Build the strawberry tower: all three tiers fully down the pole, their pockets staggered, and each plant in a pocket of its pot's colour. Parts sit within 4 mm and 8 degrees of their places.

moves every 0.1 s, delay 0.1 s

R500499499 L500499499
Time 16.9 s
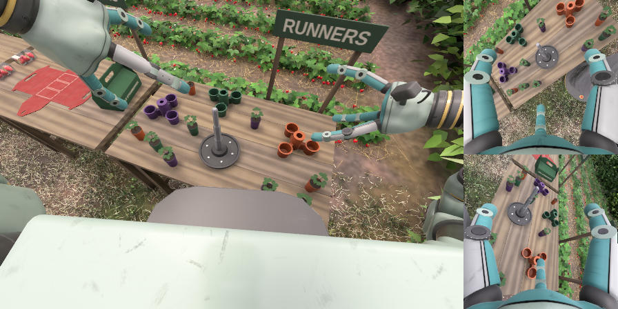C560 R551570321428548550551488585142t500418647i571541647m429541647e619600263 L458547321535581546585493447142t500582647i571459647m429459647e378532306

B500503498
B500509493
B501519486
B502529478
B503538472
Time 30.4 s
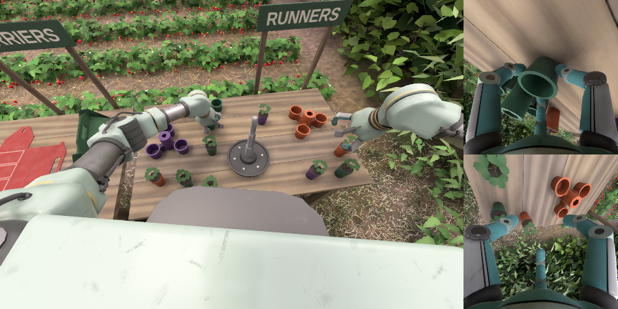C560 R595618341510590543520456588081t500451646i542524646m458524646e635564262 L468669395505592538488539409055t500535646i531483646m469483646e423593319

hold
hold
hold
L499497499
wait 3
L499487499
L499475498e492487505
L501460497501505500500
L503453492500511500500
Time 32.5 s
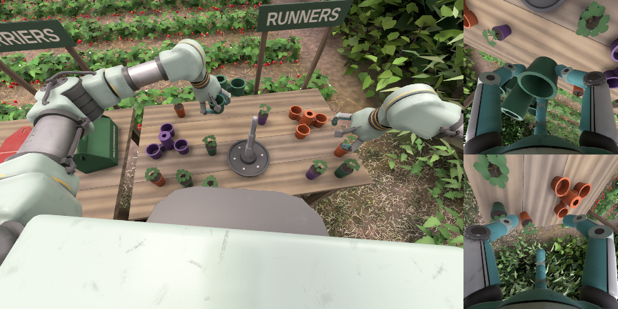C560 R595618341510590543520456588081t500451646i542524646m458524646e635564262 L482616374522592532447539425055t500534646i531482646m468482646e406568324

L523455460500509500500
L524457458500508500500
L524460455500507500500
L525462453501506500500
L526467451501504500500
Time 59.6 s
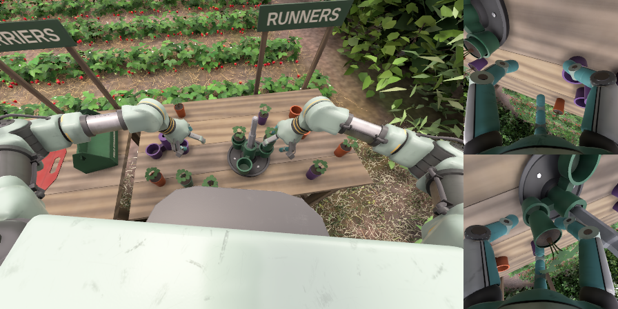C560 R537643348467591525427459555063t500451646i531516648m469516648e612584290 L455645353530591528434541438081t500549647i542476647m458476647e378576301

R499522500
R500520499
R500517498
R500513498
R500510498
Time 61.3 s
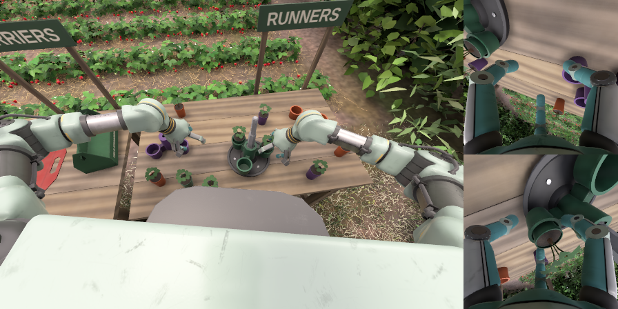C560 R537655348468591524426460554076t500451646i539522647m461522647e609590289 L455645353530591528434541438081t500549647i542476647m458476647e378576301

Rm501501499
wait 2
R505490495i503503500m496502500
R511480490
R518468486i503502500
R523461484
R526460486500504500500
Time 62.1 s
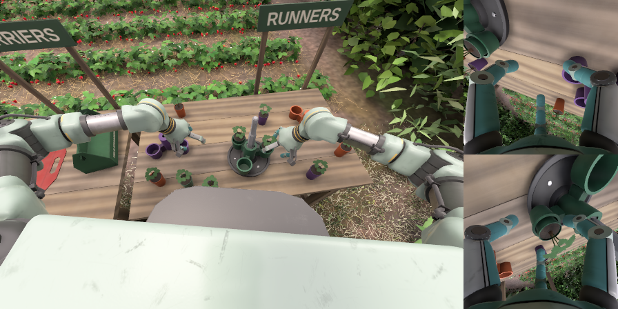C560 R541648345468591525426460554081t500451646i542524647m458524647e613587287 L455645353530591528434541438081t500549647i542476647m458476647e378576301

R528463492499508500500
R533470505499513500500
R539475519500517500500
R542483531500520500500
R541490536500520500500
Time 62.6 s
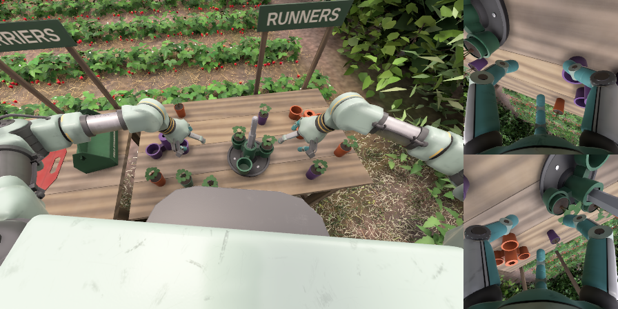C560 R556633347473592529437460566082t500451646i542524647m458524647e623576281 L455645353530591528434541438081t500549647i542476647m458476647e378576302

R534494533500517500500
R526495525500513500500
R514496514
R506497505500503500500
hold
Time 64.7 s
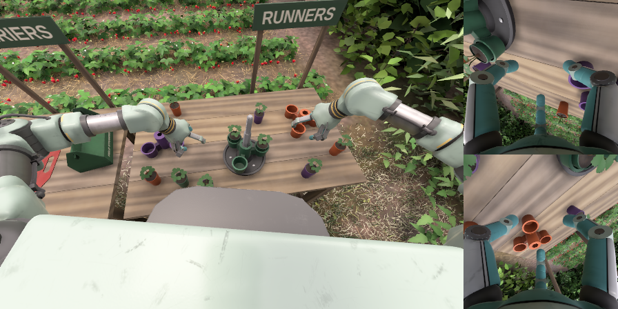C560 R570631358480592534452461578082t500451646i542524647m458524647e625573281 L457646352531591528434541437081t500549647i542476647m458476647e379576301

B489462493
B493476496
hold
hold
hold
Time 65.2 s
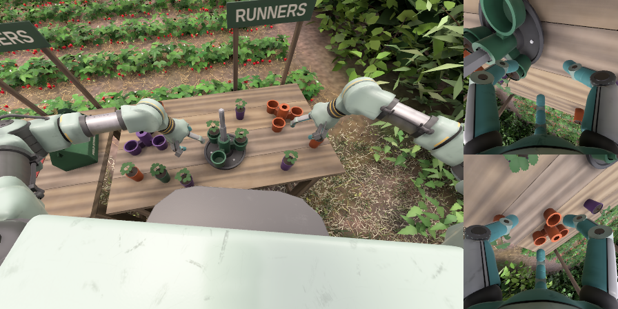C560 R566632360478591534453459578082t500451646i542524647m458524647e619573284 L452645354529591528433541438081t500549647i542476647m458476647e374576302

hold
hold
hold
hold
hold
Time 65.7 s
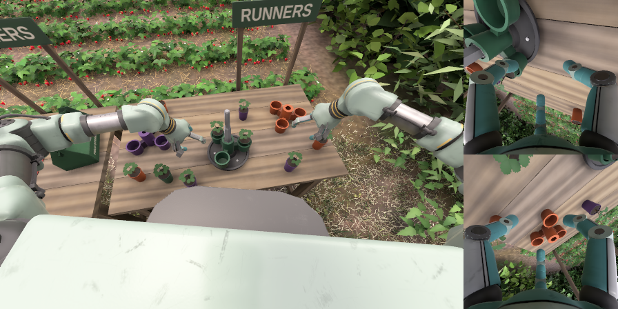C560 R569631359479592534453460578082t500451646i542524647m458524647e622573282 L455645353530591528433541438081t500549647i542476647m458476647e377576302

hold
hold
hold
hold
L492494491500501500500
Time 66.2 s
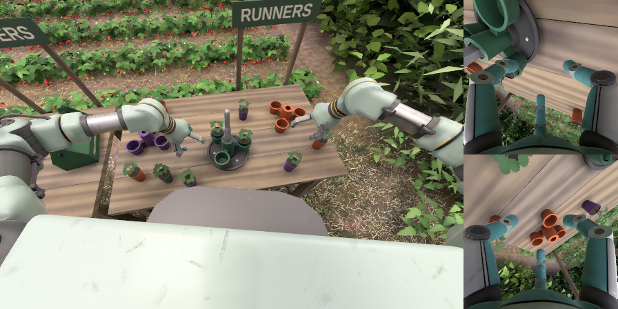C560 R569631359479592534452460578082t500451646i542524647m458524647e624573282 L455645353530591528434541438081t500549647i542476647m458476647e378576301

L483489484500502500500
L470482478500503500500
L464477474
L458475469500501501500
L456477464499499501500
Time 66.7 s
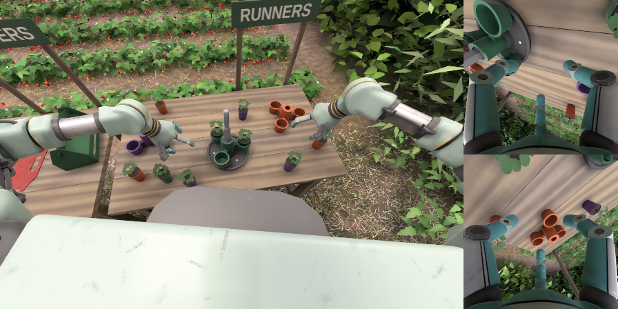C560 R569631359479592534452460578082t500451646i542524647m458524647e623573282 L442638344531591527432541439081t500549647i542476647m458476647e367568290

L457483459499497501500
L459492455499494501500
L464503451499491501500
L468513449499489501500
L474523450499487501500
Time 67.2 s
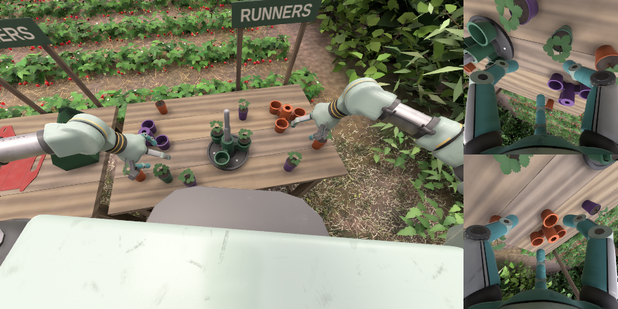C560 R569631359479592534452460578082t500451646i542524647m458524647e623573282 L426635326527592529437539433081t500549647i542476647m458476647e356560272

L479530453499485501500
L487532464499485500500
L494528477499487500500
L499517489
hold
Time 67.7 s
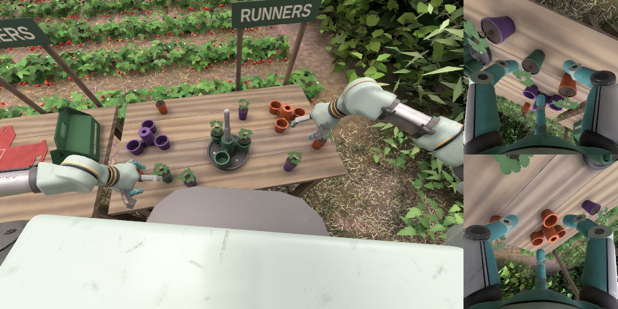C560 R569631360479592534452460578082t500451646i542524647m458524647e623573283 L418649310520593532453538421081t500549647i542476647m458476647e353559261

L500501498
hold
hold
L503507504
L506515509
L509523514500499500500
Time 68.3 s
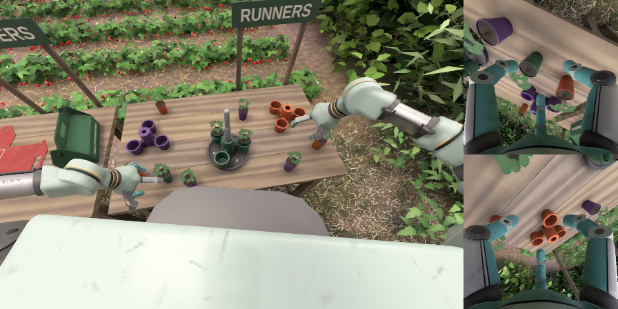C560 R569631359479592534452460578082t500451646i542524647m458524647e623573283 L418651311519593532453538420081t500549647i542476647m458476647e354562263

L510525515
L509523514
L508519511
L506514508
L505511506e507509513
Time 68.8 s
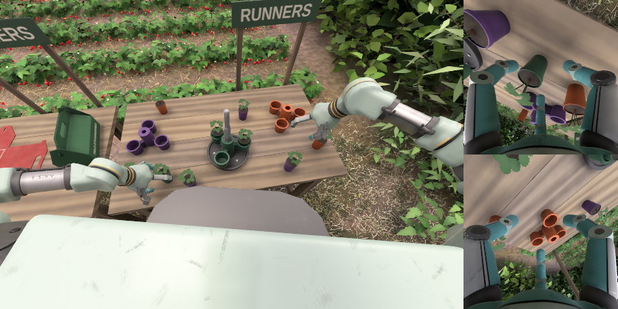C560 R569631359479592534452460578082t500451646i542524647m458524647e623573282 L422660316519593532453538420081t500549647i542476647m458476647e357570269

L503506504
hold
hold
hold
hold
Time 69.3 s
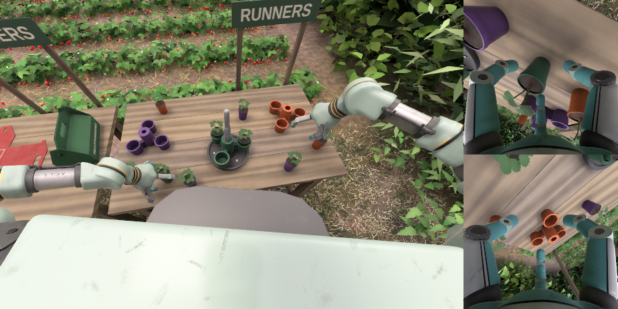C560 R569631359479592534452460578082t500451646i542524647m458524647e623573282 L423664318519593533453538420081t500549647i542476647m458476647e359572272

hold
Li491505500m509505500
Lm508505501
Li492505500m508505500
Li492505500m508505500
Li493504500m508505500
Li492504500m508504500
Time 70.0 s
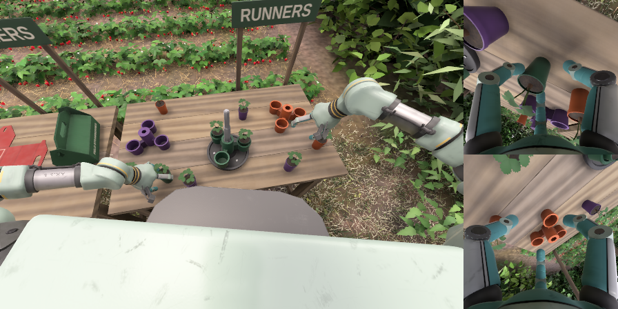C560 R569631359479592534452460578082t500451646i542524647m458524647e623573282 L423664318519593533453538420066t500549647i532482647m468482647e359572272

Li492504500m508504500
Li491504499m509504499
hold
Lm509503498
Li492502498m509502498
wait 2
L500490499
L500479499
L502466505500499500500
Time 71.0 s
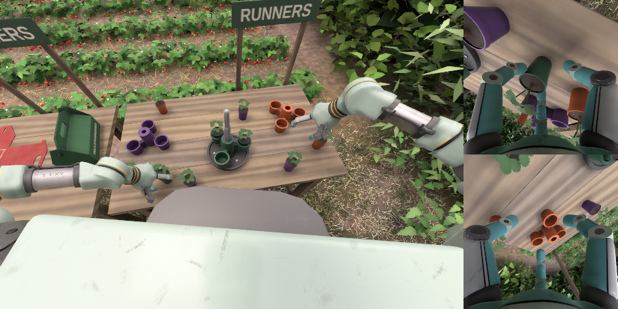C560 R569631359479592534452460578082t500451646i542524647m458524647e623573282 L423661318519593532453538420063t500549647i531484648m469484649e358570271

L505459510500497501500
L512456518500496501500
L521456524500496500500
L532459527
L541464525
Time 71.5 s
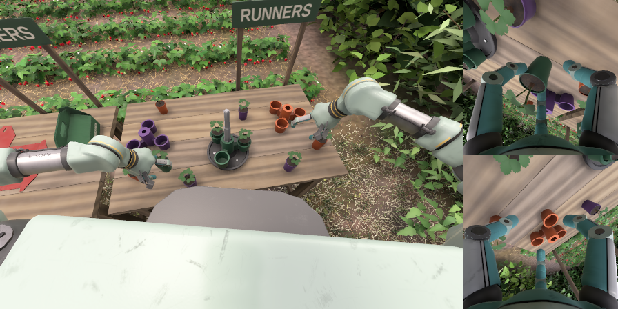C560 R569631359479592534452460578082t500451646i542524647m458524647e623573283 L428644326517593533457537418063t500549647i531484648m469484649e358566275

L548472521500501500500
L553478518500503500500
L556485514500505500500
L558491510501507500500e544510551
L559497506501509500500
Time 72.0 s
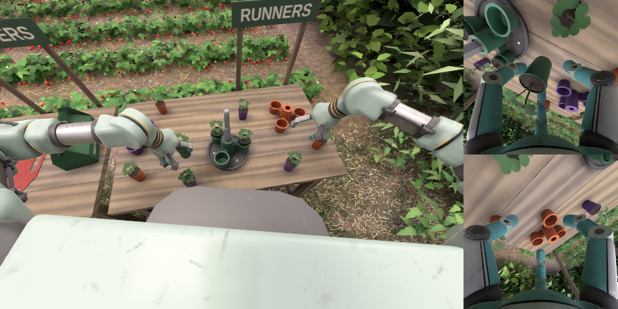C560 R569631359479592534452460578082t500451646i542524647m458524647e623573282 L451634334519593532454537419063t500549647i531484648m469484649e371570295

L559502503500511500500
L558508501500513500500
L554513499500515500500
L542518498500514500500
L528519497500512499500
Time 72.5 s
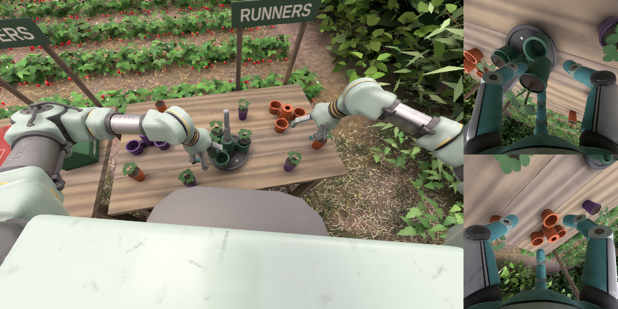C560 R569631359479592534452460578082t500451646i542524647m458524647e623573282 L477637335524593528439537430063t500549647i531484648m469484649e391576313

L513513497
L504506498
L500500499
hold
hold
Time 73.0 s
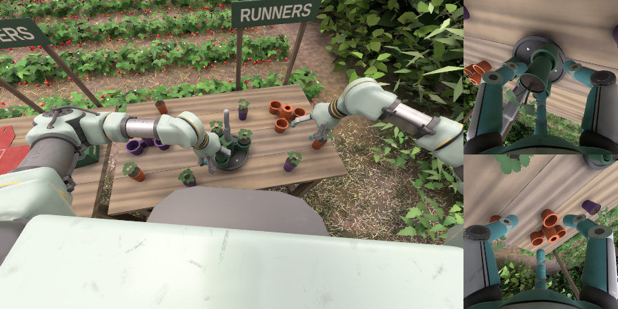C560 R569631359479592534452460578082t500451646i542524647m458524647e623573282 L482642335527593526434537435063t500549647i531484648m469484649e397581314

L499510499501501500500
L498521500
L498527499
L499525499501500499500
L500520499
L499516499
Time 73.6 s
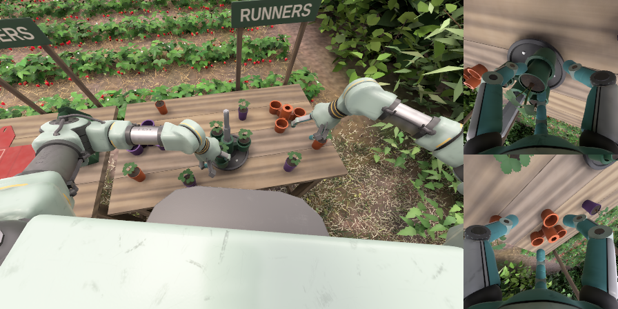C560 R569631359479592534452460578082t500451646i542524647m458524647e623573282 L482650335527593526433538436063t500549647i531484648m469484649e397587312

L499508499
L499503499
hold
hold
Li509495500m491495500
hold
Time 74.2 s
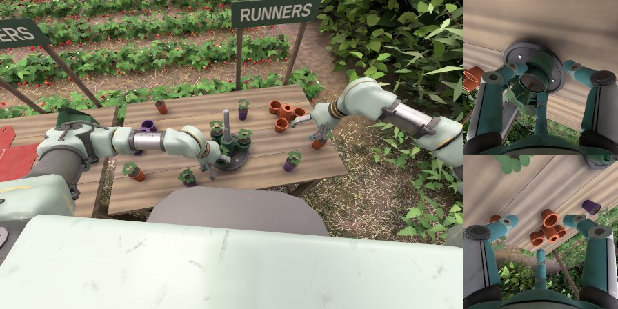C560 R569631359479592534452460578082t500451646i542524647m458524647e623573282 L482655335528592527434539436063t500549647i531484648m469484649e397590310

Li510495500m490495500
Li506496499m493496499
Li501497499m498498499
Lm501499499
Lm502499499
Li499500499
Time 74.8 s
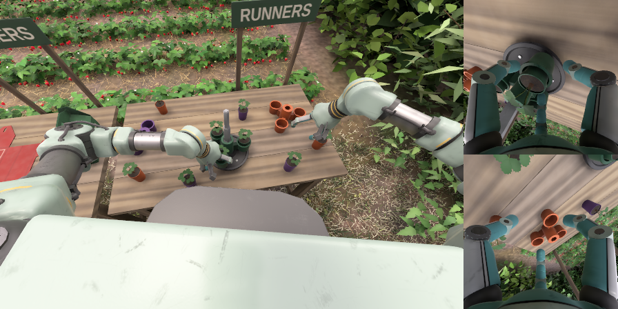C560 R569631359479592534452460578082t500451646i542524647m458524647e623573282 L482655335528592527434539436077t500549647i539478647m461478647e397590310

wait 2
R496503505500504500500 L495490495i503498500m497498500
R493508511500509500500 L490480490
R489514518500513500500 L484468484i503498500
R487517523500516499500 L479462481500499500500
R485520528500519499500 L475460483500496500500
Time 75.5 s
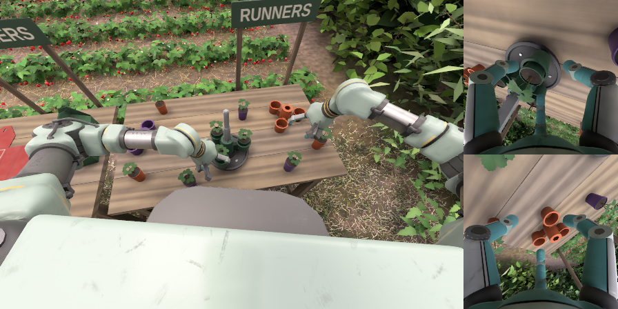C560 R566636365484592536464460584082t500451646i542524647m458524647e618576287 L477646331528592527434539436081t500549647i542476647m458476647e391584309

R483524532500521499500 L471461489500491500500
R482529535500522500500 L464468499500486500500
R483532535500522500500 L457475508500482500500
R487532530500519499500 L453485514500481500500
R492528522500515499500 L452494516500480500500
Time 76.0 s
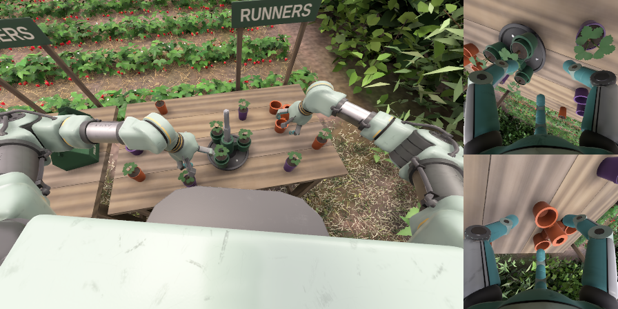C560 R559650381496592538493461592082t500451646i542524647m458524647e601585300 L461633331521592532449539423081t500549647i542476647m458476647e379573303

R496517512501509499500 L453504515500480500500
L455511513500479500500
L458517510500479501500
L460521507500480501500
R501499499 L462522506501480500500
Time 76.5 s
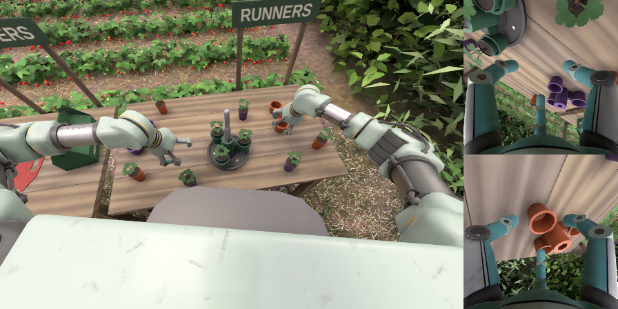C560 R558654384500592539500461592082t500451646i542524647m458524647e596587302 L440638338510592537476538411081t500549647i542476647m458476647e369572292

L463520506501480500500
L469515505501483500500
L477509503500487500500
L486503501
hold
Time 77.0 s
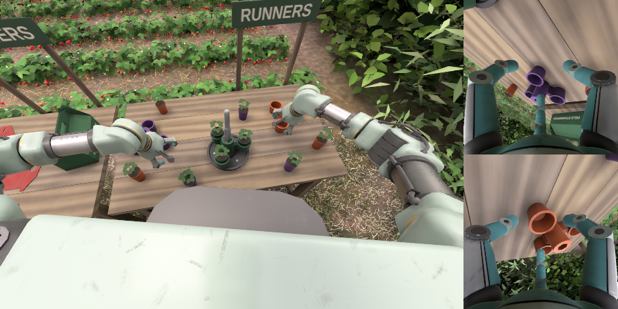C560 R559654384500592539500461592082t500451646i542524647m458524647e596587302 L427645340501592539497539408081t500549647i542476647m458476647e366572287

hold
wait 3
L502499499
R501498498
L502498499
hold
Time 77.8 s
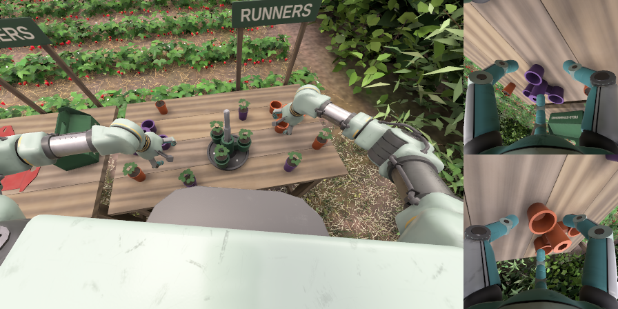C560 R558654384500592539500461592082t500451646i542524647m458524647e596587302 L427645340501592539498539408081t500549647i542476647m458476647e366572286

R501499499
L501499499
hold
R500504501
R501515506
R501524509
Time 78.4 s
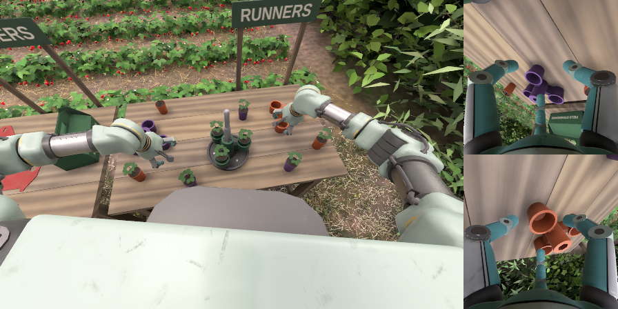C560 R559656385500592539500461592082t500451646i542524647m458524647e595588302 L427645340501592539498539408081t500549647i542476647m458476647e366572286

R501528511500500501500
R501525510
R501521508
R501514504
R500506501
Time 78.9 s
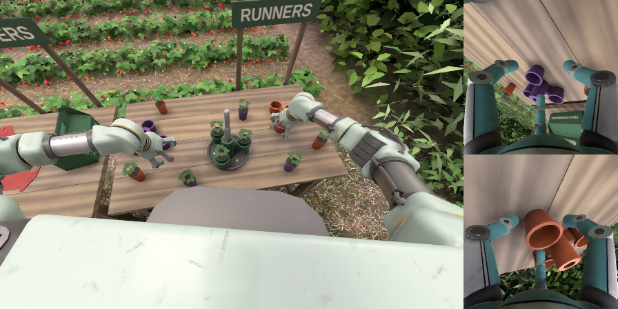C560 R559667390500592539500461592082t500451646i542524647m458524647e588592304 L427645340501592539498539408081t500549647i542476647m458476647e366572286

hold
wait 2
Rt500509500i493496500m507496500
Rt500512500i490494500m510494500
R501498499t500512500i490494500m510494500
Rt500512500i489494500m511494500
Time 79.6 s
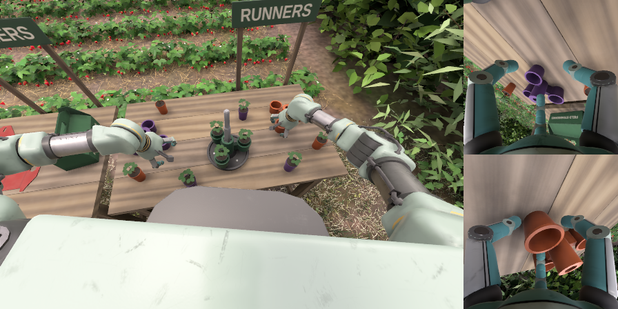C560 R559668390500592539500461592070t500458647i537521647m462522647e586593304 L427645340501592539498539408081t500549647i542476647m458476647e366572286

Rt500508500i493496500
Rt500503499i494497498m506497498
Rt500509497i486492495m514492495
Rt500515494i478487491m521488491
Ri479489492
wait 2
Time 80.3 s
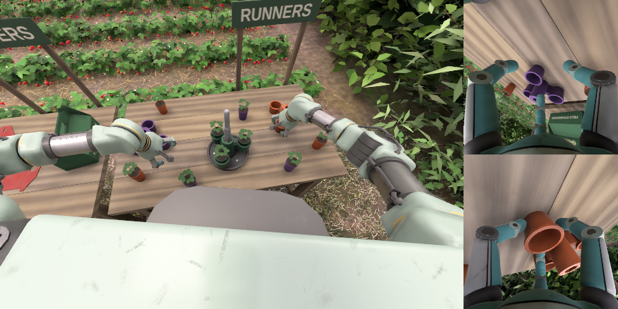C560 R559668390500592539500461592055t500466646i531518646m469518646e586593304 L427645340501592539498539408081t500549647i542476647m458476647e366572286

hold
hold
hold
R500497499
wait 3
R500487498
R500475498
R498462496501497500500
R495456493500493500500
R490449489500489500500e520477502
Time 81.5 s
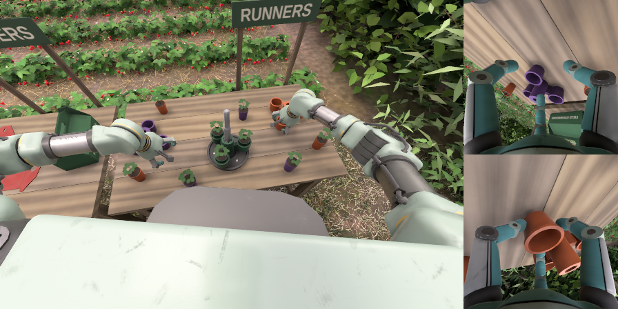C560 R559661390499592539499461592055t500466646i531518646m469517646e589590304 L427645340501592539498539408081t500549647i542476647m458476647e366572286

R486444487500486500500e519475502
R482442483501485500500e518473503
R479442481500484500500
R477443479500484500500
R476445478500484500500
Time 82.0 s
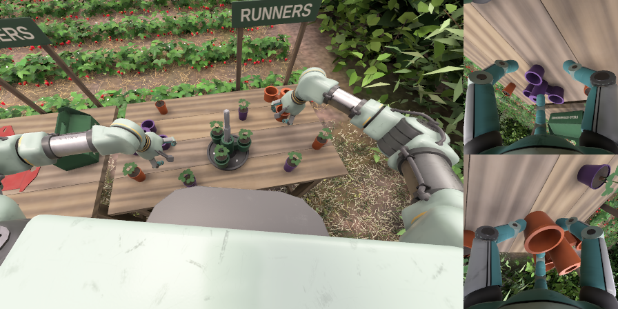C560 R552638384491592538481461590055t500466646i531518646m469517646e599579304 L427645340501592539498539408081t500549647i542476647m458476647e366572286

R475447476500484500500
R473448475500483500500
R471450473500483500500
R470451472501483500500
R469454470501483500500m521491492
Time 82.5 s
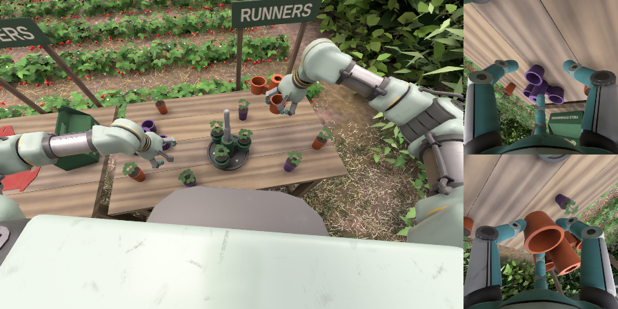C560 R539614373482592534458461582055t500466646i531518646m469517646e602567306 L427645340501592539498539408081t500549647i542476647m458476647e366572286

R467456469500482500500
R465459467500482500500
R464461465500482500500
R462466463500481501500
R461472461500481501500
